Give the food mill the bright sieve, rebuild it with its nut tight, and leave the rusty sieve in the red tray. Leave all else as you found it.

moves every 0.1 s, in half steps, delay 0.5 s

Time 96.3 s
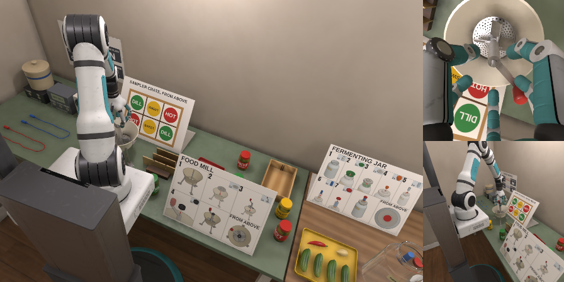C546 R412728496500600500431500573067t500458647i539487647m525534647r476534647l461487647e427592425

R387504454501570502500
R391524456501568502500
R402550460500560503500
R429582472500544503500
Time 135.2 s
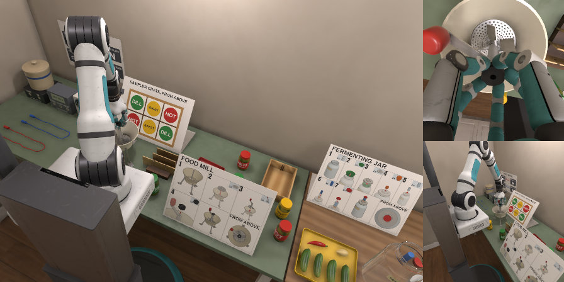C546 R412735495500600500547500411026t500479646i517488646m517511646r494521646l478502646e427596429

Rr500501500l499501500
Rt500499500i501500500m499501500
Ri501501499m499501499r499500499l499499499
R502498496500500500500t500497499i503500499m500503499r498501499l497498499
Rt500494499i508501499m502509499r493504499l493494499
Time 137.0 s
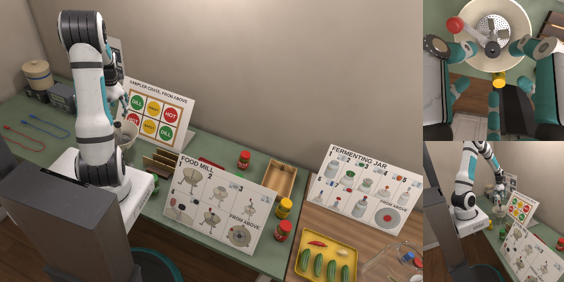C546 R413712495500600501546501411074t500455646i543486646m526536647r474537647l457486647e430586416

R575498494
R550498496
R527498496
R515498496
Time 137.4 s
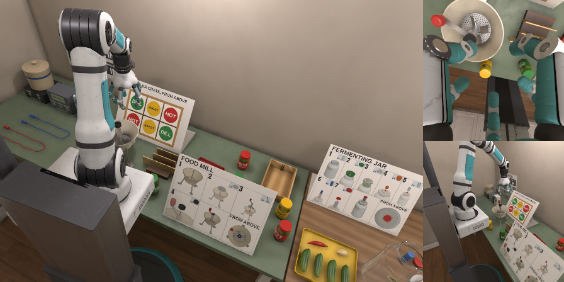C546 R431698494499600500546501411075t500455647i543486646m526536647r473537647l457486647e436582407

R508498497
hold
hold
hold
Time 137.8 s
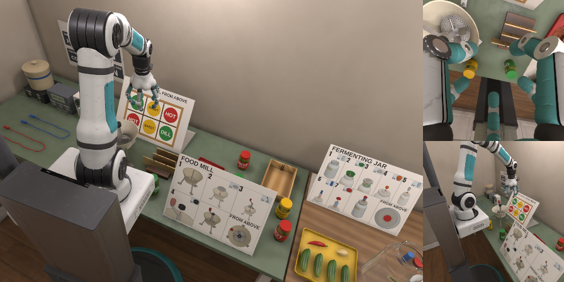C546 R448698493499600500546500411075t500455647i543486646m526536647r473537647l457486647e441582406

hold
hold
hold
hold
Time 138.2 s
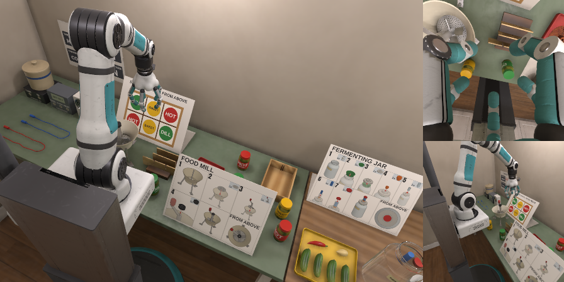C546 R450698492500600500546500411075t500455647i543486646m526536647r473537647l457486647e441582406

hold
hold
hold
hold
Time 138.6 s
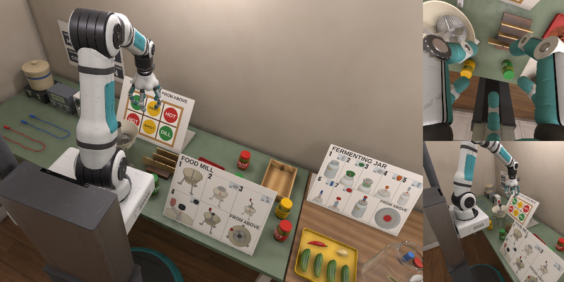C546 R450698492500600500546500411075t500455647i543486646m526536647r473537647l457486647e441582406

hold
hold
hold
hold
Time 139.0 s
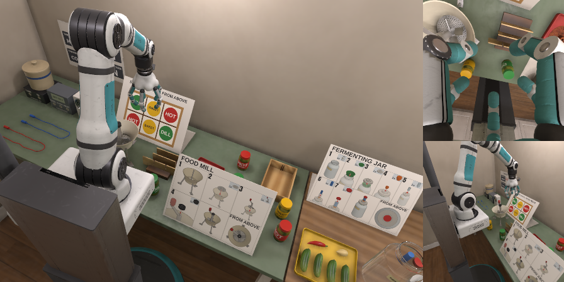C546 R450698492500600500546500411075t500455647i543486646m526536647r473537647l457486647e441582406

done
